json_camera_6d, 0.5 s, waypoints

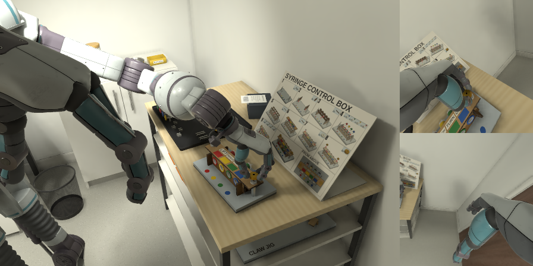R -131 41 313, 7 83 55, 99 2 -16, 119, tips 21 -14 152, 30 130 154, 6 130 155. L 163 121 920, 7 83 56, -100 8 2, 16, tips 21 -39 153, 34 -75 154, 9 -76 154. Base. Camera 729, -7 -84 -54
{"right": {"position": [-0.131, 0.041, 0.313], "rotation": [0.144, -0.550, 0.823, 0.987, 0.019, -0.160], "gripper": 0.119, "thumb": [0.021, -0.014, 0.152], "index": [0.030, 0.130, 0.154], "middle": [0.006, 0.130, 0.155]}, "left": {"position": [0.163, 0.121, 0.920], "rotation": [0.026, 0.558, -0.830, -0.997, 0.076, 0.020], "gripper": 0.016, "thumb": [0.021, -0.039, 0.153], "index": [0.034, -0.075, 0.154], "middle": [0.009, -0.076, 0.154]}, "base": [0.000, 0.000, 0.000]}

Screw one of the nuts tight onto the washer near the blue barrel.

{"right": {"position": [-0.131, 0.040, 0.313], "rotation": [0.144, -0.550, 0.823, 0.987, 0.019, -0.160], "gripper": 0.119, "thumb": [0.021, -0.014, 0.152], "index": [0.030, 0.130, 0.154], "middle": [0.006, 0.130, 0.155]}, "left": {"position": [0.163, 0.122, 0.923], "rotation": [-0.285, 0.551, -0.784, -0.956, -0.099, 0.277], "gripper": 0.002, "thumb": [0.023, -0.055, 0.148], "index": [0.032, -0.068, 0.152], "middle": [0.009, -0.068, 0.151]}, "base": [0.000, 0.000, 0.000]}
